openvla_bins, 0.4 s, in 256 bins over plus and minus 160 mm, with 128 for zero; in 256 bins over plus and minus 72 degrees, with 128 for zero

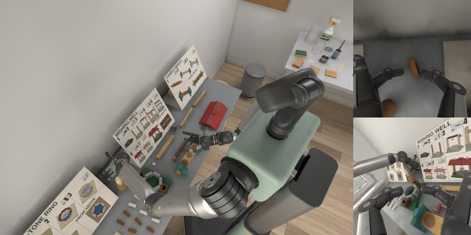R 45 155 1217, -98 19 1, -7 -43 90, 33, tips 0 -26 129, 23 102 129, 0 25 131, -23 103 129. L -372 305 1341, -39 38 84, 60 -59 54, 32, tips 0 26 129, 23 -100 131, 0 -24 131, -23 -103 129. Base. Camera 1295, 1 -59 -81

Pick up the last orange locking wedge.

128 128 128 128 128 128 68 128 128 128 128 128 128 128 128 128 128 128 128 129 131 131 128 128 128 65 128 128 128 128 128 128 128 128 128 128 128 128 128 128 128
